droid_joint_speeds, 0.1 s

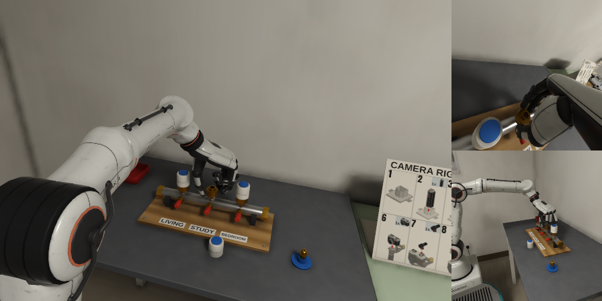R joints 7 10 86 -53 73 43, 674 -166 102, 2 0 -100, 50 -87 0, 37, tips 21 37 177, 34 95 178, 9 96 178, -14 57 94, -30 55 85. Torso joints 223. Base. Camera -55 -201 595, 90 0 -44, 4 -100 8

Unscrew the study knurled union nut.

[-0.07, 0.11, -0.15, -0.25, 0.38, 0.35, 0.79, -0.001, -0.010, 0.000, 0.000, -0.015, 0.000, 0.000, -0.012, 0.000, 0.000, 0.000, 0.000, 0.000, 0.000, 0.000, 0.000, 0.000, 0.000, 0.00]
